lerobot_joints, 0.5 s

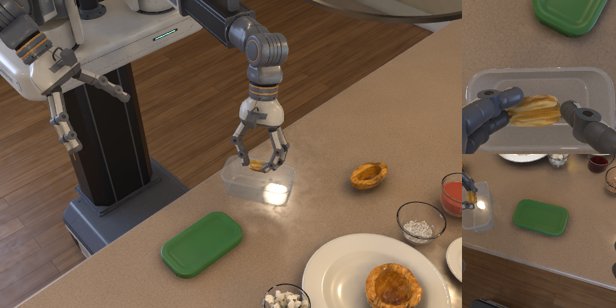R joints 28 113 29 30 -87 49, 556 -299 282, 57 26 -78, 35 -94 -6, 126, tips 0 -75 146, 12 74 147, -12 74 147. L joints -13 93 199 14 -79 36, 698 -32 95, 18 -28 -94, -90 -43 -4, 37, tips 0 27 145, 12 -21 146, -12 -33 147. Torso joints 705. Camera 1299 -592 873, -57 46 -67, 66 75 -4
{"right_j1.pos": 27.6, "right_j2.pos": 112.9, "right_j3.pos": 29.0, "right_j4.pos": 29.5, "right_j5.pos": -87.3, "right_j6.pos": 48.7, "right_grip.pos": 100, "right_thumb_x.pos": 0.0, "right_thumb_y.pos": -74.9, "right_thumb_z.pos": 145.6, "right_index_x.pos": 11.5, "right_index_y.pos": 73.6, "right_index_z.pos": 146.7, "right_middle_x.pos": -11.5, "right_middle_y.pos": 73.6, "right_middle_z.pos": 146.7, "left_j1.pos": -12.5, "left_j2.pos": 92.6, "left_j3.pos": 198.6, "left_j4.pos": 13.6, "left_j5.pos": -78.9, "left_j6.pos": 36.5, "left_grip.pos": 30, "left_thumb_x.pos": 0.0, "left_thumb_y.pos": 27.2, "left_thumb_z.pos": 145.4, "left_index_x.pos": 11.5, "left_index_y.pos": -21.3, "left_index_z.pos": 145.6, "left_middle_x.pos": -11.5, "left_middle_y.pos": -33.4, "left_middle_z.pos": 146.9, "t1.pos": 704.6}

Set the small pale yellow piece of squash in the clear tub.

{"right_j1.pos": 27.6, "right_j2.pos": 112.9, "right_j3.pos": 29.0, "right_j4.pos": 29.5, "right_j5.pos": -87.3, "right_j6.pos": 48.7, "right_grip.pos": 100, "right_thumb_x.pos": 0.0, "right_thumb_y.pos": -74.9, "right_thumb_z.pos": 145.6, "right_index_x.pos": 11.5, "right_index_y.pos": 73.6, "right_index_z.pos": 146.8, "right_middle_x.pos": -11.5, "right_middle_y.pos": 73.6, "right_middle_z.pos": 146.8, "left_j1.pos": -12.5, "left_j2.pos": 90.1, "left_j3.pos": 197.4, "left_j4.pos": 13.8, "left_j5.pos": -76.6, "left_j6.pos": 35.9, "left_grip.pos": 18, "left_thumb_x.pos": 0.0, "left_thumb_y.pos": 20.9, "left_thumb_z.pos": 144.0, "left_index_x.pos": 11.5, "left_index_y.pos": -21.0, "left_index_z.pos": 145.5, "left_middle_x.pos": -11.5, "left_middle_y.pos": -22.6, "left_middle_z.pos": 144.9, "t1.pos": 704.6}
